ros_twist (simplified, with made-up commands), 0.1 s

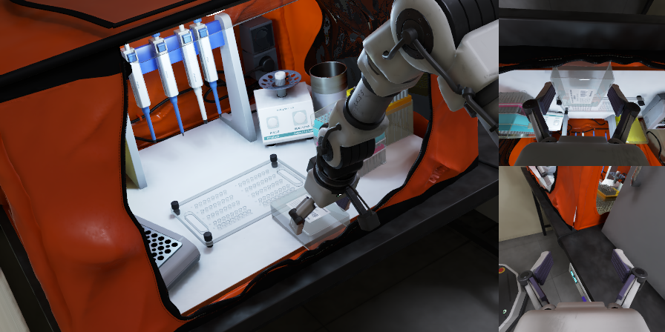R 552 -283 99, 52 77 -37, 85 -48 21, 96. L 646 254 36, 44 1 -90, 0 100 1, 88. Camera -154 754 758, 76 -37 -54, -51 -85 -15

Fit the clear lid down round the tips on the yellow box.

right_twist: {linear: {x: 0.000, y: 0.000, z: 0.000}, angular: {x: 0.00, y: 0.00, z: 0.00}}
right_gripper: {position: 0.096}
left_twist: {linear: {x: -0.005, y: -0.006, z: 0.050}, angular: {x: 0.00, y: 0.00, z: 0.00}}
left_gripper: {position: 0.086}
